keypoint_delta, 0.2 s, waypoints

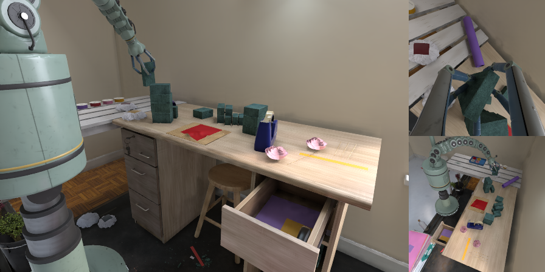R -327 99 1387, 27 80 53, 74 18 -65, 30, tips 0 -15 187, 32 -10 189, 11 16 188, -17 24 189, -25 -8 188. Camera 523, 0 34 94, 100 0 0

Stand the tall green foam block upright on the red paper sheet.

R507453477514505486491500504t501507497i475505492m497484495r506494498l510497497
